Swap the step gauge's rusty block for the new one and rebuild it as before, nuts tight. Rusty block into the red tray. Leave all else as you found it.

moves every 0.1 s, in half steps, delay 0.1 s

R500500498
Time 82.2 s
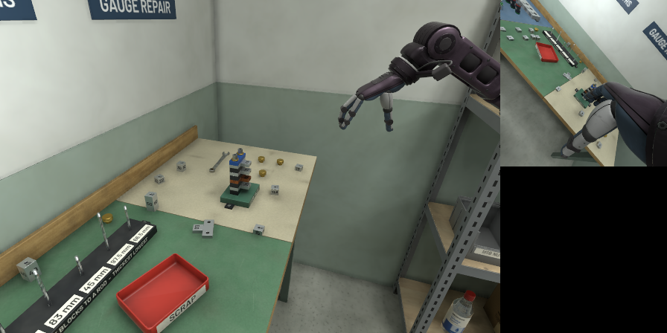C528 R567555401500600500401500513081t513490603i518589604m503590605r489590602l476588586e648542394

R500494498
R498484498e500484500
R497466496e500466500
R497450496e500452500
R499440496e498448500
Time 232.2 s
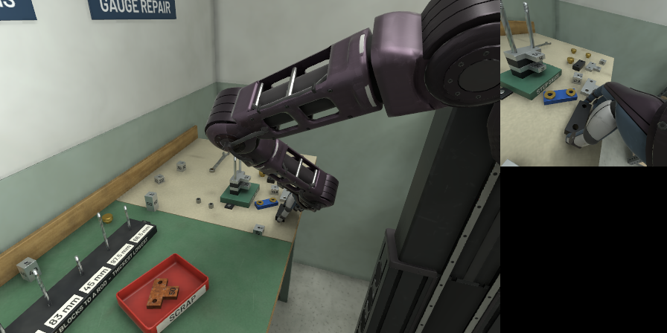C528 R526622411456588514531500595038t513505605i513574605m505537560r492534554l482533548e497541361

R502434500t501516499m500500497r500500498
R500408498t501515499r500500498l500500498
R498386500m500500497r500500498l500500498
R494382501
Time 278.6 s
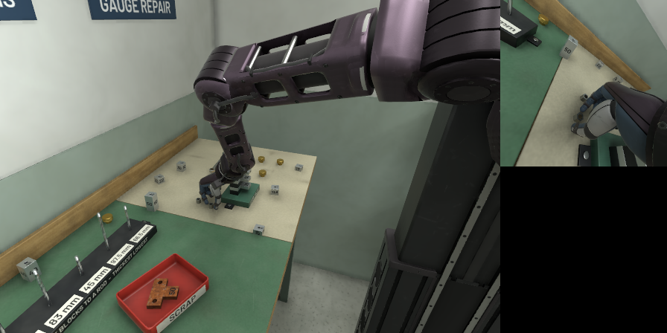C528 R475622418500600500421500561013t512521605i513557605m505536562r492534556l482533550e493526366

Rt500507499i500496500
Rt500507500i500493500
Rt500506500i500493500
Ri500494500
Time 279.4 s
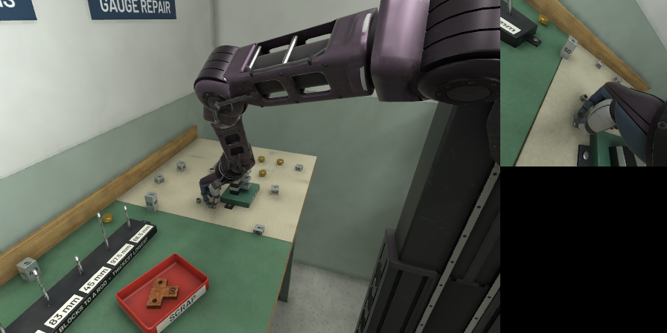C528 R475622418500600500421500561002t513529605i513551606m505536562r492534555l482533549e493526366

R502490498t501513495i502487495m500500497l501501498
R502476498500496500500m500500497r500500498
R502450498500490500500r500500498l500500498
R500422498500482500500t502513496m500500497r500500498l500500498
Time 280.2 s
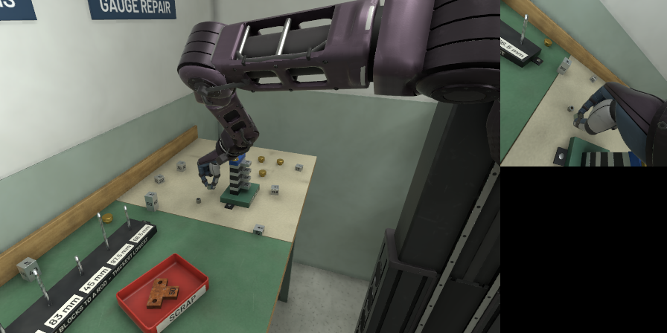C528 R475604419500600500412500548001t513530604i513550605m506537555r492534550l482533545e488516361

R539400538500460500500m500501498r499501498
R556428560500460500500
R571460575498462500500e566508593
R578484580498466500500e584502604
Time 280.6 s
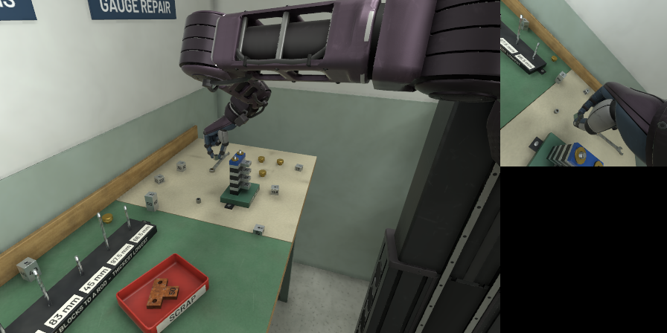C528 R483584427500600501402500522001t513530604i513550606m506537553r491535548l482534543e493514369

R568500570500474500500e587494597
R546512547500484502500r500501499l500501499e570498568
R524516522502492502500e543504538
Re519508517
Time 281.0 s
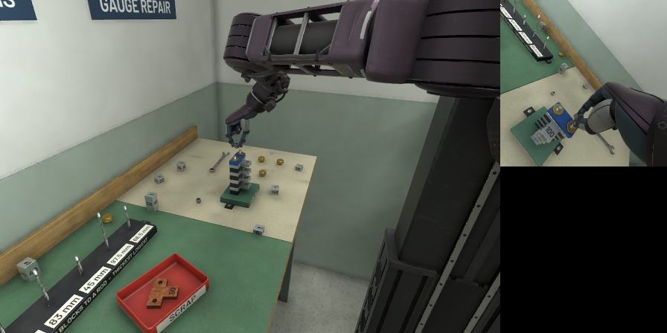C528 R494584439500600499400500506001t513530604i513550606m506538553r491535547l482535543e506514382

hold
R499500496500500500500
hold
hold
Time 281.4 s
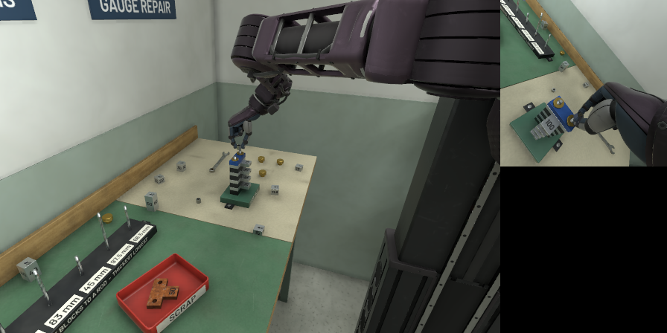C528 R495585440500600500400500505001t513530604i513550606m506538553r491535547l482535542e506514383

R504498497
R506496497
R508498497e505496503
Re507490507
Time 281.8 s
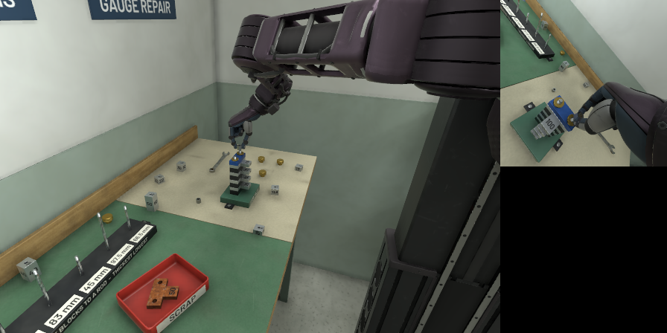C528 R495585440500600500400500505001t513530604i513550606m506538553r491536547l482535542e507514383

R504502497
hold
R501502496
R501502496
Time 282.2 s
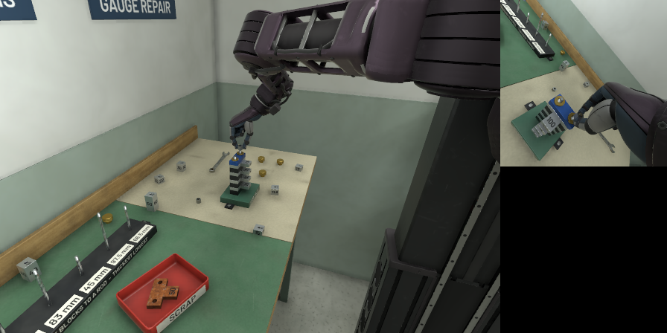C528 R496586440500600500400500505001t513530604i513550606m506538553r491536547l482535542e507513384

R501504496
hold
R502502498500502500500
R502500498500516500500
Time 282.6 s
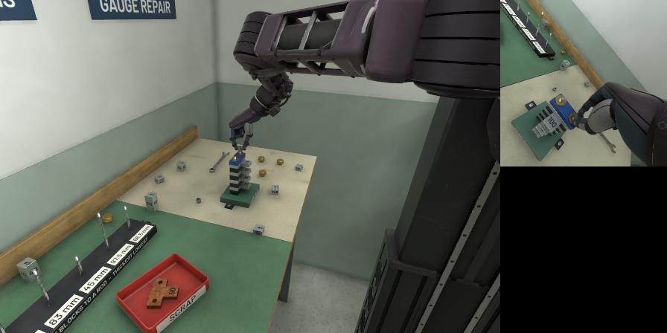C528 R496587440500600500400500505001t513530604i513550606m506538553r491535547l482535542e508513384

R501498496500534500500
R501498496500560500500
R501500496500578500500
R501500496500588500500
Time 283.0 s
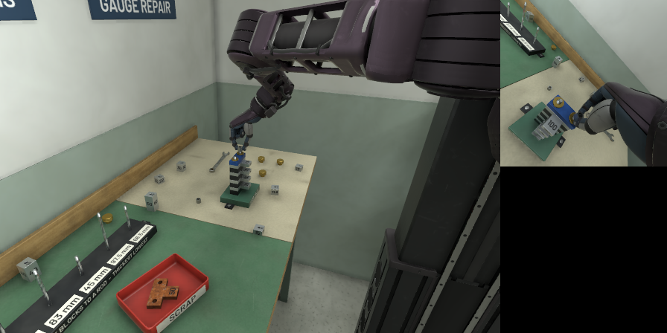C528 R496587440499600500405500532002t513530604i513550606m506538553r491535547l482535542e501512378

R501500496502590498500
R501500496500590498500
R499498496500592500500
R499500496500590500500
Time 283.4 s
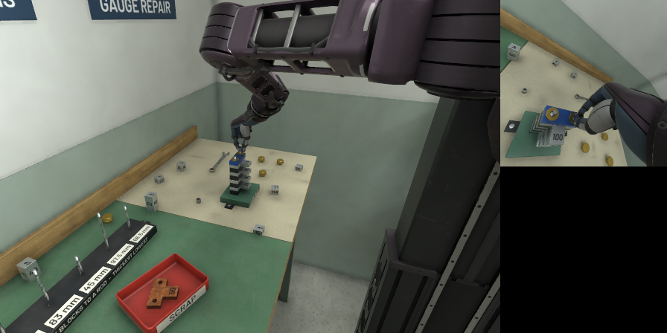C528 R496587440500600500439500579001t512530604i513550606m506538553r491536547l482535542e491510367

R499500496502588500500
R499500496502574498500
R500498498502554500500
R500498498500530500500
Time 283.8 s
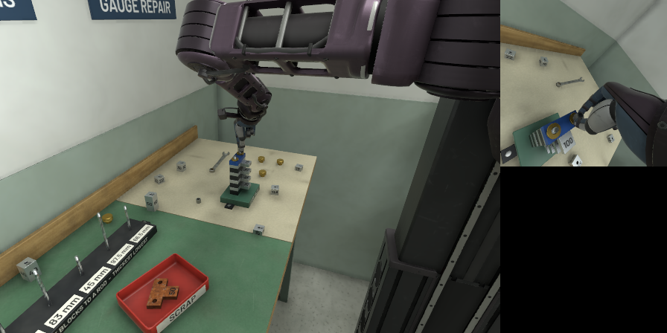C528 R496587439500600500487500599001t512530604i513550606m506538553r491536547l482535542e487510360

hold
hold
hold
Rt503510497i502491497
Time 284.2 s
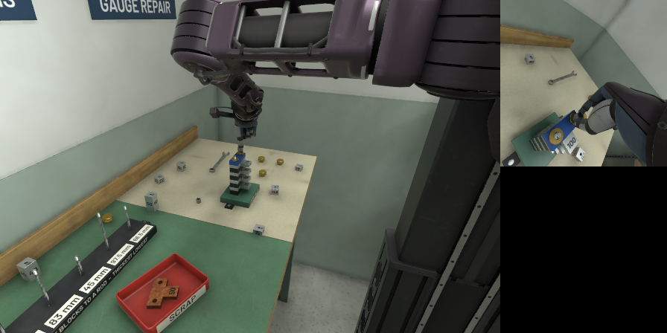C528 R495587439500600500496500600003t511529605i513551606m506538553r491536547l482535542e486510359

Rt501503499i500497499
Rt500499500i500501500
Rt500497500i499503500
Rt500495500i499505500
Rt501491500i499508500m500499504r500500503l500499503
Rt501493500i500505500r500499503
Rt501496500m500499507r500500505l501498505
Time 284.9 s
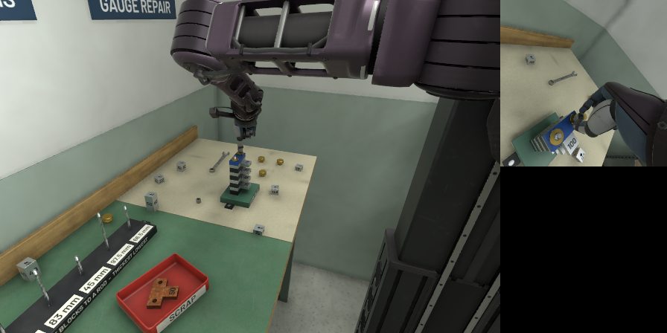C528 R495587440500600500496500600012t512522605i512557606m506537554r491535548l482535544e486510359

Rr500500503l500499502
Rm500500505r500500503l501498503
R502494498m500500502
R502474498m500500502r500500502l501499502
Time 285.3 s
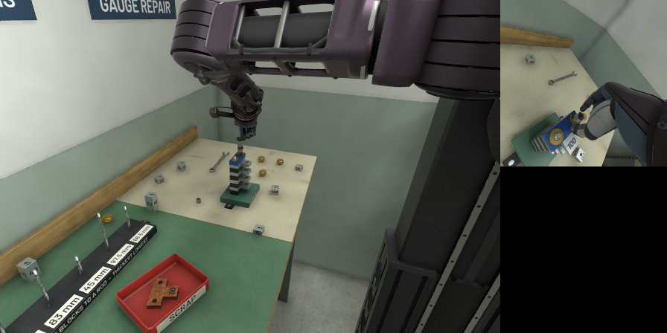C528 R495587440500600500496500600015t512520605i513558606m506536560r492535552l482533547e486510359

R501450496
R501440494r500500501
R497448492500496500500l500501501
R486476488500486500500r500499501
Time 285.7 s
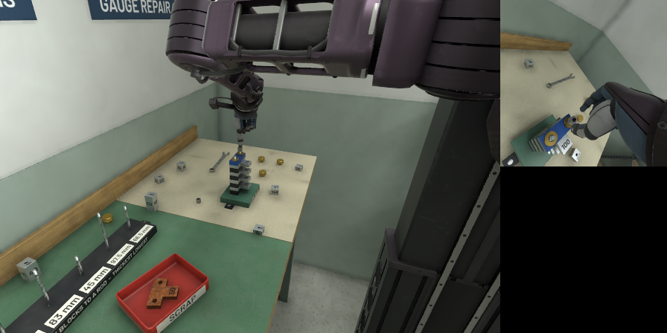C528 R495579439500600500496500600015t512520605i513558606m506536562r492535554l482532549e484509356

R473502482500476500500
R462526476500466500500
R455540473500460500500
R451546472500456500500
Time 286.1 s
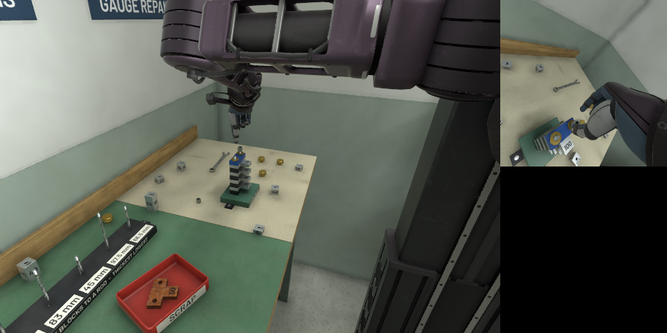C528 R489580436500600500480500598015t512520605i513558606m506536562r492534555l482533550e484509354

R450546470500456500500
R450546470500458500500
R450546470500458500500
R450546470500456502500
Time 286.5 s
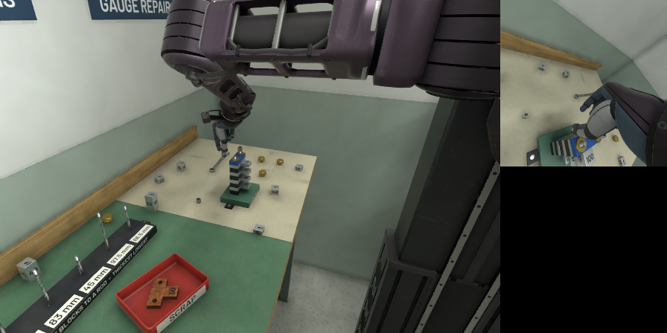C528 R481587432500600500456500590015t512520605i513558606m506536562r492534555l482533550e484510355

R453546471500456502500
R453552471500458502500
R455560471500460500500
R464578476500468500500
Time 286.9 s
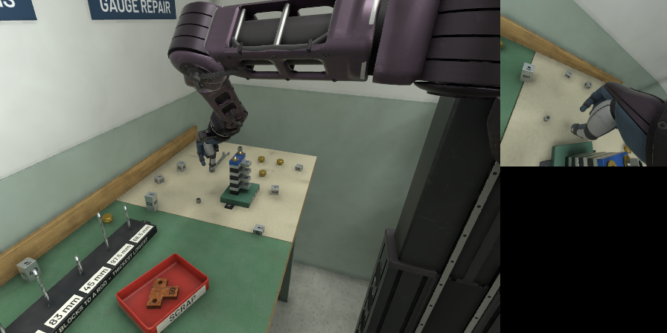C528 R470598426500600500430500572015t512520605i513558606m506536562r492534555l482533550e487513361

R475590484500478500500
R489584492500488500500
R497562494e529548526
R503534495
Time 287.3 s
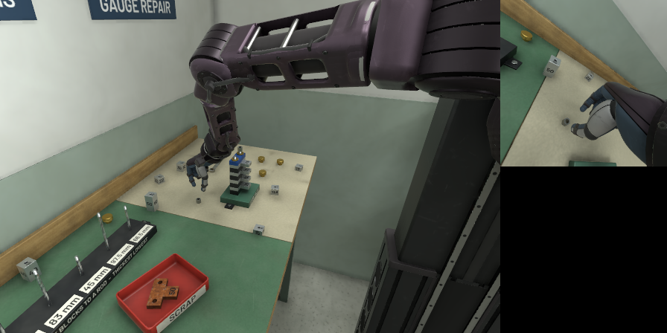C528 R466614424500600500421501562015t512520605i513558606m506536562r492534555l482533550e494521369

hold
hold
hold
R502498498
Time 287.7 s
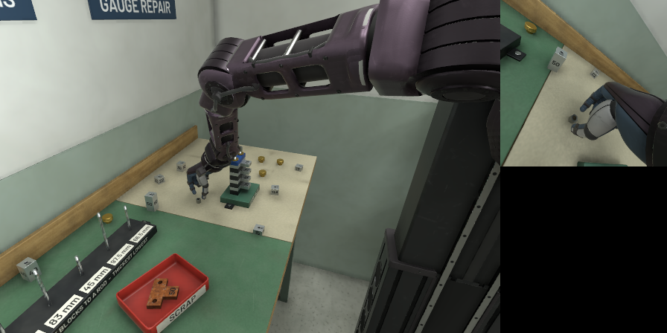C528 R466617424500600500421500561015t512520605i513558606m506536562r492534555l482533550e495523369

hold
R500504498
R498516498500502500500
R498524498
R500524500
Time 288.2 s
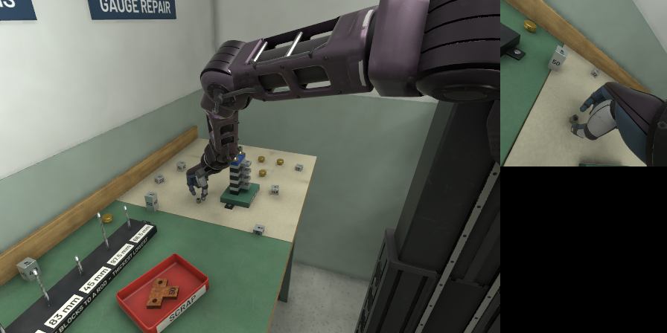C528 R465620424500600499422501562015t512520605i513558606m506536562r492534555l482533550e496525370

R500516498
hold
R501500496
hold
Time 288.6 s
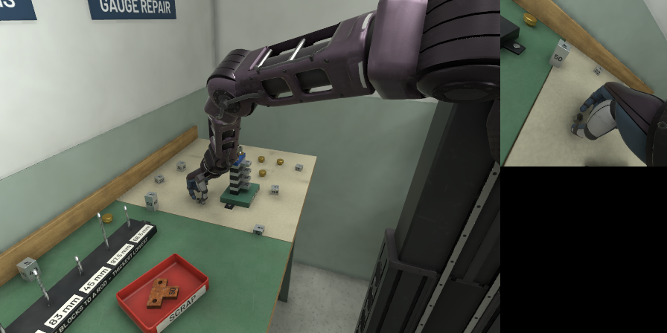C528 R465622424500600500422501562015t512520605i513558606m506536562r492534555l482533550e498527371

hold
Rt500506500i500494500
hold
Rt500506500i500493500
Rt501505500i501493500
Rt500505500i501493500
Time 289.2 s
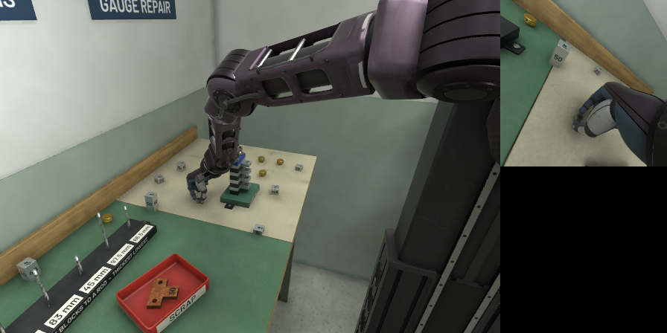C528 R465622424500600500422500562006t512526605i513553606m506536562r492534555l482533550e498527371

Rt500505500i501492500
Rt500502499i501495498
Rt501506498i502491497
Rt501511496i502488495m500500498r500500498l500500498
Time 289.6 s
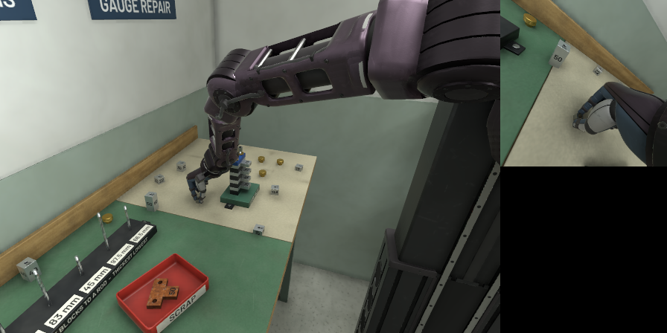C528 R465622424500600500422500562003t512527605i513549606m506536562r492534555l482533550e498527371

Rt502514495i502487495m500500497
R501490496r500500497l501500498
R501476496500496500500i502487495m500500497l501500498
R502448498502490502500m500500497r500500498
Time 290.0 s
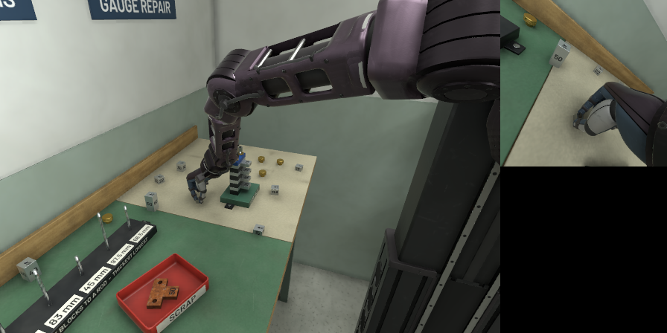C528 R465621424500600500422501562001t513528604i513549606m506536559r492534553l482533548e497526370

R502420498502482502500
R502396498500476500500m500500497r500500498l500500498
R503382495500470500500
R508376497500468500500
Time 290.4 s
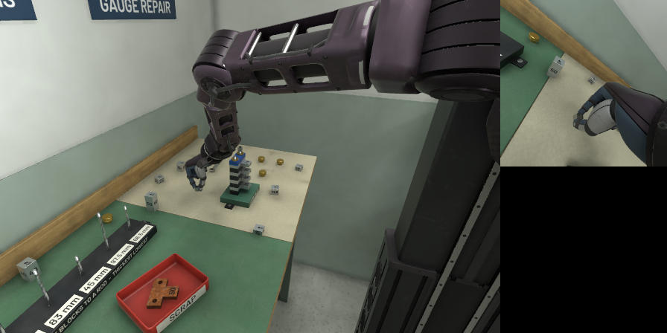C528 R465606424500600500415500552002t513528604i513549606m506536556r492534551l482533546e490516365

R516376499500466500500m500500498r500500498l500501498
R535386504498464498500
R559398511498460500500
R580424515498462500500m500501499r500501499l500501499
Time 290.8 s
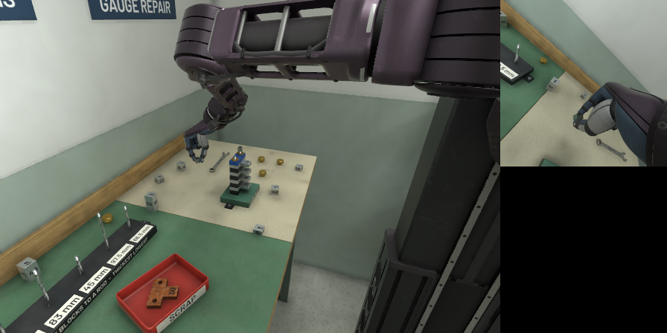C528 R469584425500600500405500532002t513528604i513549606m506536554r492534549l482534544e487510361

R594456519500466500500
R596486519500472500500
R582506515500478500500
R560514510500484500500r499501499
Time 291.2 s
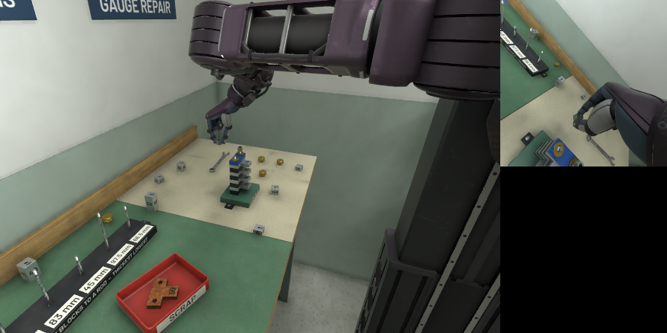C528 R486577429500600500401500511002t513528604i513549606m506537553r492535548l482535543e494508371

R535528502
R514534500500496500500e523496527
R501536496e517500519
R500528498
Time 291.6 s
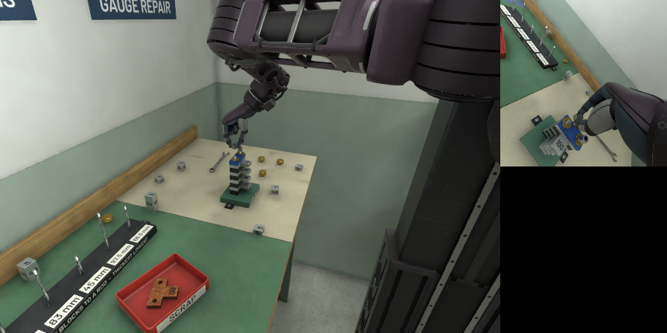C528 R492581430500600500400500505002t513528604i513549606m506537553r491535547l482535543e498508375

R502518498
R502506498
hold
hold
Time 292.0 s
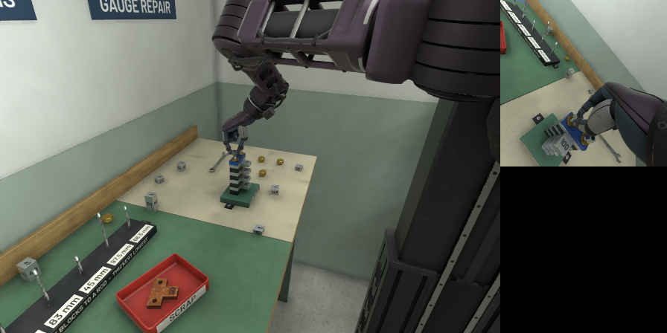C528 R491585430500600500400500505002t513528604i513549606m506537553r491535547l482535543e499508377

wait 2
R504498497
R504500497
R504502497
R501502496
R501502496
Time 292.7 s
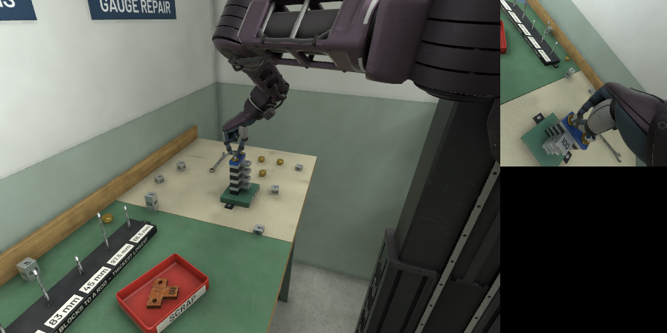C528 R492586430500600500400500505002t513528604i513549606m506537553r491535547l482535543e500508377

R501504496
R502504498
R502502498
R502500498500504500500
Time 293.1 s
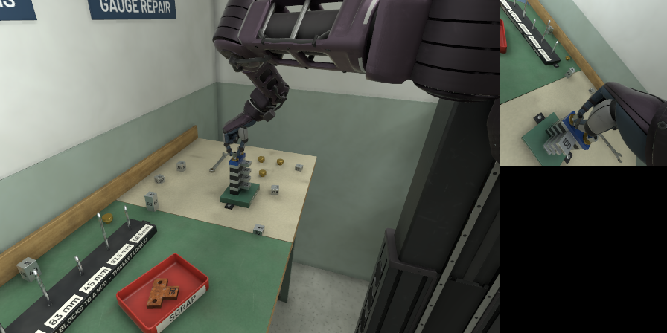C528 R492587430500600500400500505002t512528604i513549606m506537553r491535547l482535543e500508377

R501500496500518500500
R501500496500538500500
R501500496500562500500
R502500498500578500500
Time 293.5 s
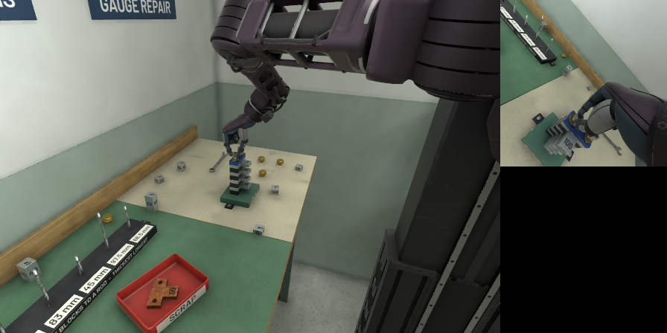C528 R492587430500600500402500521002t512528604i513548606m506537553r491535547l482535543e496508374

R502500498500588500500e453512435
R502500498500590500500t504513496r500501500
R501500496502592500500
R501500496502592500500
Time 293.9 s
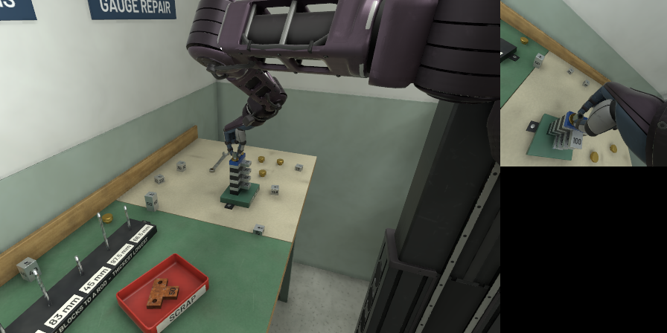C528 R492587430500600500428500570002t512528604i513548606m506537553r491536547l482535543e488510362

R501500496500592500500
R501500496500586500500
R499500496500572500500
R500500498502554500500
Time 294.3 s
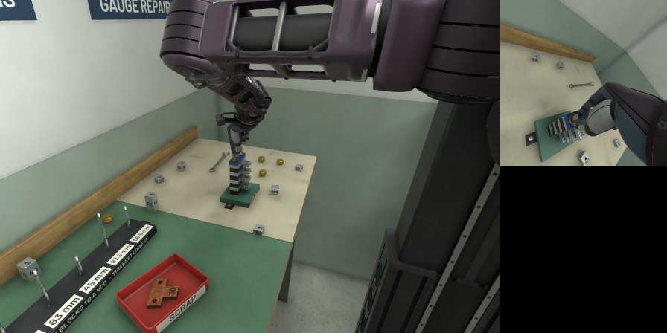C528 R492587430499600500472500596002t512528604i513549606m506537553r491536547l482535543e483510353

R500500498502530500500
hold
R500500498500502498500
hold
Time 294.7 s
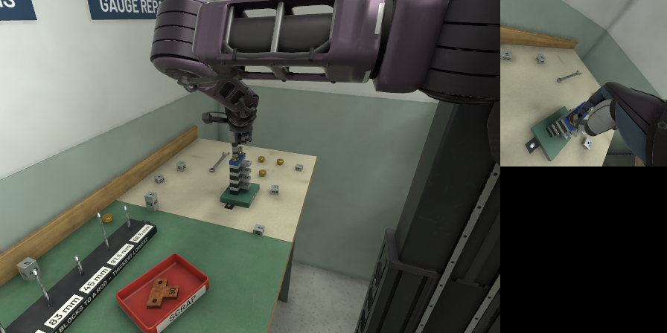C528 R492587430500600501496499600002t512528604i513548606m506537553r491536547l482535543e482510350

hold
Rt504513496i502488496
R499498496t502506498i501494498
Rt500499500i500501500
Rt500497500i500502500
Rt500496500i499504500
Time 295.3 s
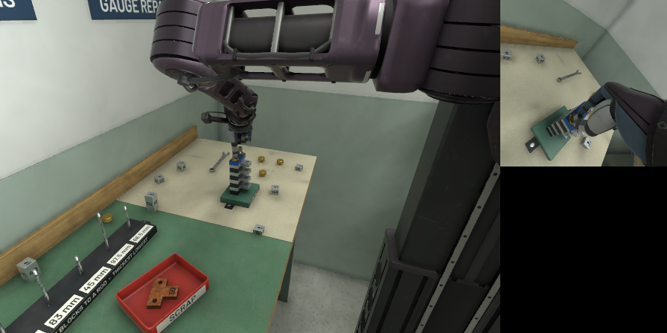C528 R492587430500600500496500600003t512527604i513549606m506537553r491536547l482535543e482510350

Rt500489500i499512499m500500502r500499502l500500501
R504496497t500482500i499521499m500500504r500498503l501498503
R504492497500492502500i500517500m500498505r500497504l500498504
R504488497498482502500i500510500m499499506r500499505l500499502
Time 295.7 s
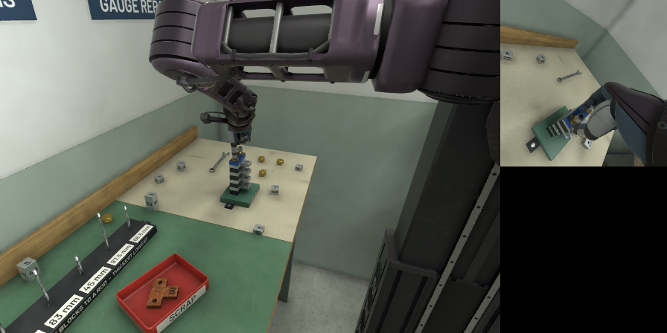C528 R492587430500600500496500600024t512514605i512565605m506537556r491535550l482534545e482510350

R504482497498470502500m499500505l500500502
R504478499498464502500t501499500r500501503
R502476498498460502500m500501502r500500502
R501478496498460502500l500500501
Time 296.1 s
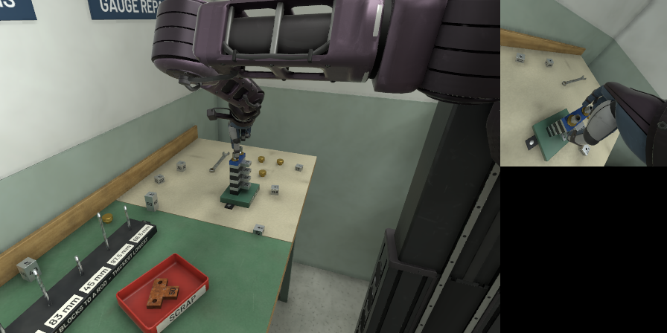C528 R492584430499600499477501597033t512508604i512571605m505537561r491534554l482533547e483510352

R504486489498460502500m500500501r500500501l500500501
R509494482499458504500l500500501
R510498476499458504500l501500501
R510500476499458504500l501500501
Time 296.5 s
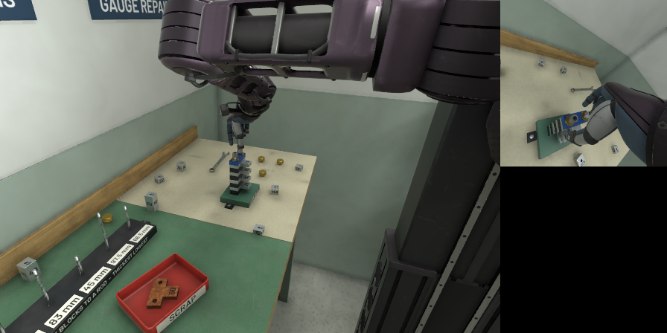C528 R493581428498600498452501588033t513508604i512571605m505537562r491534555l482533548e484510355

R510500476496458503500
R510500476496458503500l500500501
R510500476496458503500
R510500474498458502500
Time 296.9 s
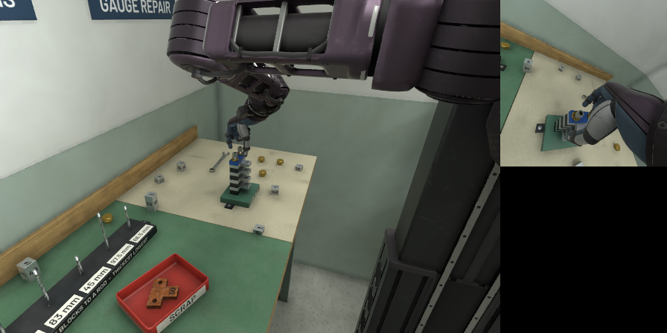C528 R494582424497600495430501571033t513508604i512571605m505537562r491534555l482533549e486509359

R510500476498458502500
R510500476498458502500
R511500478496460503500
R509502478496462503500
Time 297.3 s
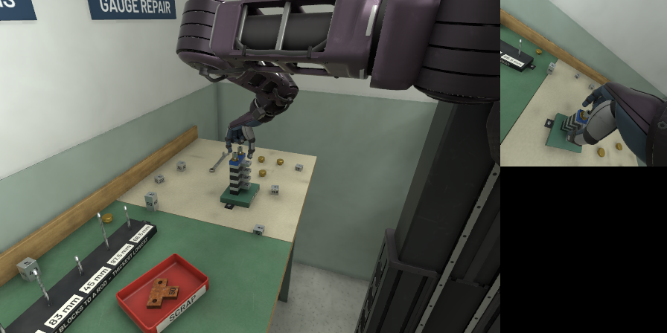C528 R496582420497600493413501549033t513508604i512571605m505537562r491534555l482533550e489509364

R507500481498470502500
R506498485500478502500
R502496489500488502500
Re510482511
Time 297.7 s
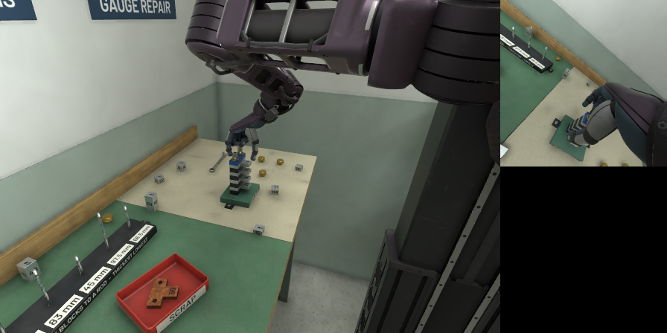C528 R497582417497600492405500532033t513508604i512571605m505537562r491534555l482533550e491506367

hold
hold
hold
Ri500501500
